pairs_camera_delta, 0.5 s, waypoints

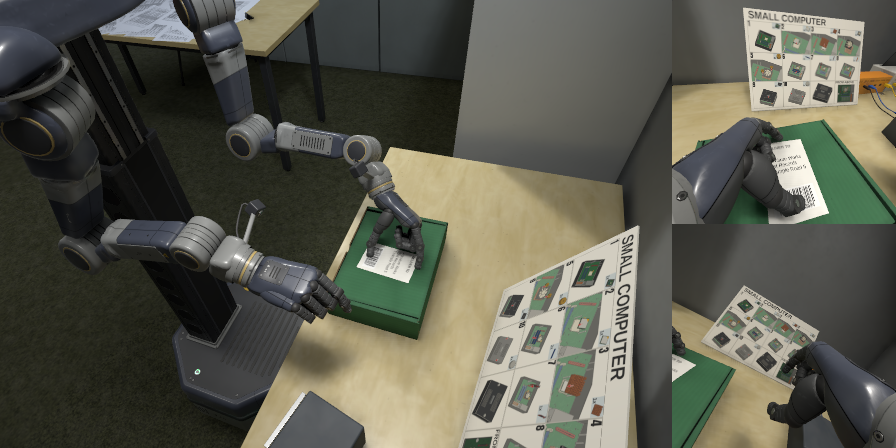R -9 136 714, 59 61 52, 71 -9 -70, 32, tips 15 15 124, 15 79 125, 7 43 74, -10 40 66, -21 39 60. L 123 71 895, -17 97 15, -93 -21 31, 61, tips 13 5 123, 16 -97 124, 7 -44 74, -9 -40 66, -21 -39 59. Base. Camera 786, -9 -68 -73

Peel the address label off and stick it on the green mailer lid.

R: position x=-2 y=+6 z=-7 rotation rx=+0.5 ry=-0.7 rz=+0.0 thumb thumb_x=+0 thumb_y=+0 thumb_z=+0 middle middle_x=+0 middle_y=+0 middle_z=+0 ring ring_x=+0 ring_y=+0 ring_z=+0 little little_x=+0 little_y=+0 little_z=+0 | L: position x=-4 y=-17 z=-10 rotation rx=+0.8 ry=-0.6 rz=+0.5 grip=+2 thumb thumb_x=+1 thumb_y=-1 thumb_z=+2 index index_x=-3 index_y=-7 index_z=+0 middle middle_x=+0 middle_y=+0 middle_z=+0 ring ring_x=+0 ring_y=+0 ring_z=+0 little little_x=+0 little_y=+0 little_z=+0 | base forward=+0 left=+0 turn_left=+0.0
